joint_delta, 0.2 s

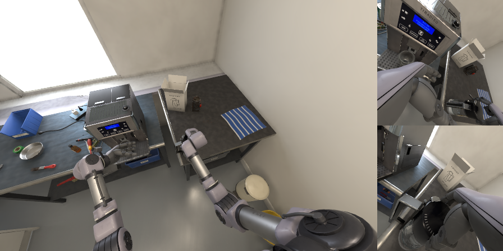R joints 12 -7 88 -18 -64 16, 560 -248 203, 2 -1 -100, 97 -25 2, 84, tips 15 -2 124, 25 97 126, 5 97 125, -12 43 56, -28 40 51. L joints 34 -1 71 47 -81 41, 626 75 308, -24 -90 -36, -85 2 52, 96, tips 15 13 123, 26 -106 124, 5 -106 125, -16 -107 122, -40 -102 103. Torso joints 752. Base. Head -31 56. Camera 221 -37 964, 48 -29 -83, -52 -86 0

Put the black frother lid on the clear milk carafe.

R494503488499513504485t503553493i499470501m498473496r500500500l500500500 L498500504499499502500t500500500i500500500m500500500r500501500l500500501 B500500500 E500500
